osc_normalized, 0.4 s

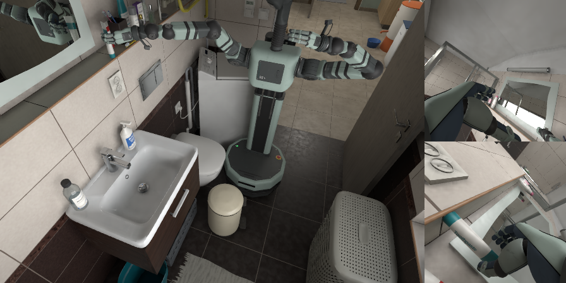R 526 -706 1391, -16 -98 -8, 99 -16 0, 48, tips 13 11 105, 18 71 106, 3 72 105, -10 71 102. L 408 82 1485, -1 -100 3, -91 -1 -42, 81, tips 13 10 103, 18 -89 104, 3 -89 105, -11 -90 102. Camera 1438 140 1901, -65 -24 -72, -36 93 1

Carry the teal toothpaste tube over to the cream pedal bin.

[-0.018, -0.108, -0.013, -0.002, -0.004, -0.009, -0.03, 0.001, 0.016, 0.001, 0.000, -0.015, 0.000, 0.000, -0.012, 0.000, 0.000, -0.012, 0.000, 0.000, 0.000, 0.000, 0.000, 0.000, 0.000, -1.00, 0.000, 0.000, 0.000, 0.000, 0.000, 0.000, 0.000, 0.000, 0.000, 0.000, 0.000, 0.000]
